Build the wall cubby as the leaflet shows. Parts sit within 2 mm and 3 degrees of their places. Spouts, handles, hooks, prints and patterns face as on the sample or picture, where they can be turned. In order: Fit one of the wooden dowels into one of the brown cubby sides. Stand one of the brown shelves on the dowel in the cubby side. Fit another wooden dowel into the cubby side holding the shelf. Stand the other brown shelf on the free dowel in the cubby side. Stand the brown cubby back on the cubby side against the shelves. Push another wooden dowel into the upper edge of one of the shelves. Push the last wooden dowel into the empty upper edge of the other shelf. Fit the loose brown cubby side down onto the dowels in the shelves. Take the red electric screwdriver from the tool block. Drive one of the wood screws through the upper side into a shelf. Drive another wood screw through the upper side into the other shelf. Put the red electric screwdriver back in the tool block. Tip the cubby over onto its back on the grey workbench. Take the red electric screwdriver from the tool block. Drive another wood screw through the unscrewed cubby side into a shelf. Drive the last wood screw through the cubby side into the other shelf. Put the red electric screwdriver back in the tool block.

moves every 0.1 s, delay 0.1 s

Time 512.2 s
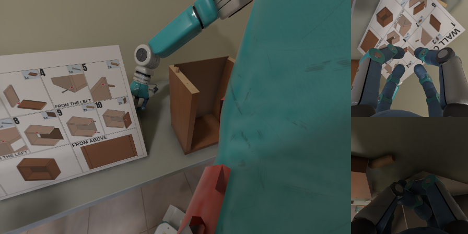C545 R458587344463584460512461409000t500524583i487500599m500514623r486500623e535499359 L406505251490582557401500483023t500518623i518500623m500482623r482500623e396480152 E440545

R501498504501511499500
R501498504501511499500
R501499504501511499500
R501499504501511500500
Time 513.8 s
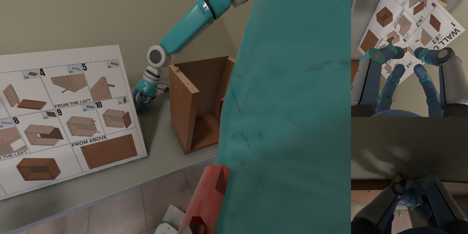C545 R463587353454586476480463409000t500524582i487500599m500514623r486500623e541494362 L406505251490582557401500483023t500518623i518500623m500482623r482500623e396480152 E440545

R507499502e502496501
R507499502m500497499e502496501
R506499503e504500500
hold
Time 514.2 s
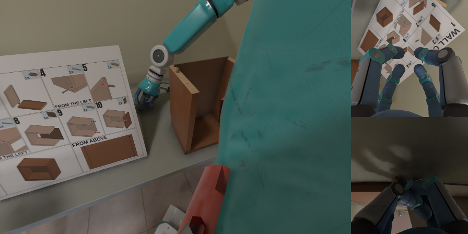C545 R466588354454586475480463409000t500524582i487500599m500513623r486500623e543493362 L406505251490582557401500483023t500518623i518500623m500482623r482500623e396480152 E440545

hold
Rm500499499
hold
R501498500m500500498
R501493500501501500500m500501499
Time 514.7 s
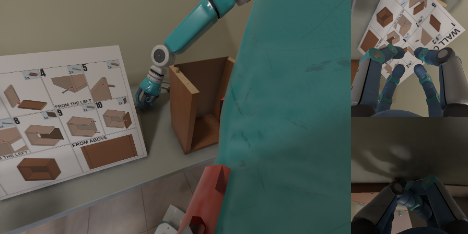C545 R466588354454586476480463409000t500524582i487500598m500512622r486500623e543493362 L406505251490582557401500483023t500518623i518500623m500482623r482500623e396480152 E440545

R500487501501501499500m500501501
R496489504501502498500
R493496507501504497500
R492501507501504497500
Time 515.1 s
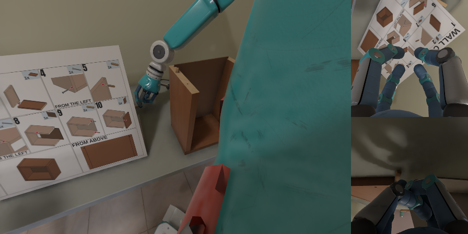C545 R465585356456587478477465409000t500524582i487500599m500513623r486500623e541490363 L406505251490582557401500483023t500518623i518500623m500482623r482500623e396480152 E440545

R493502506501503498500
R497505503501502499500
R500506501
R503506500
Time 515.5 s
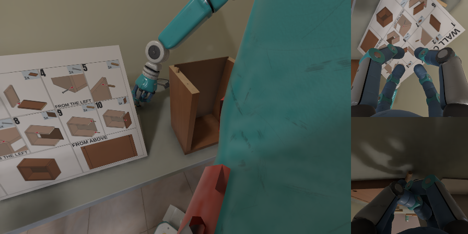C545 R463587358457588481472467410000t500524583i487500598m500513623r486500623e538491362 L406505251490582557401500483023t500518623i518500623m500482623r482500623e396480152 E440545

R504504500
R505502501
R508502502
R509502503
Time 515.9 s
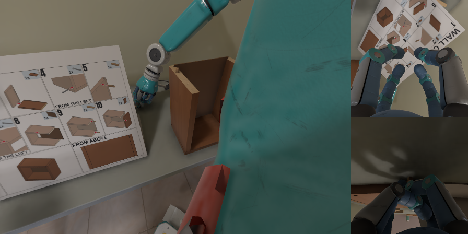C545 R463588359456588481472467410000t500524582i487500599m500515624r486500623e540492362 L406505251490582557401500483023t500518623i518500623m500482623r482500623e396480152 E440545

R509502502m500497499
R509502502m500494498
R509502502m500492497
R507502502m500490496
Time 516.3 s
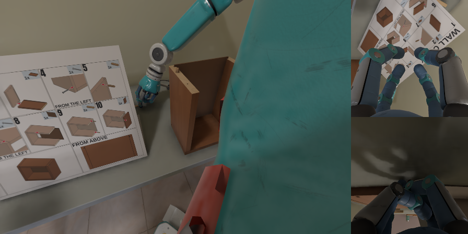C545 R466588360456588481472466410000t500524583i487500598m500516624r486500623e542492362 L406505251490582557401500483023t500518623i518500623m500482623r482500623e396480152 E440545

R505502501m500488495
Rm500488495
hold
R502501500m500493497
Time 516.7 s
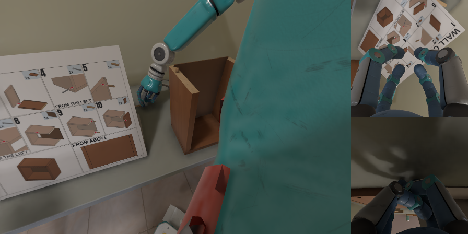C545 R467588360456588481472466410000t500524583i487500598m500511622r486500623e542492363 L406505251490582557401500483023t500518623i518500623m500482623r482500623e396480152 E440545

R501497499501501499500m500496499
R498493498500502499500m500500501e496490502
R495492498500504500500m500504502
R495495497500505501500
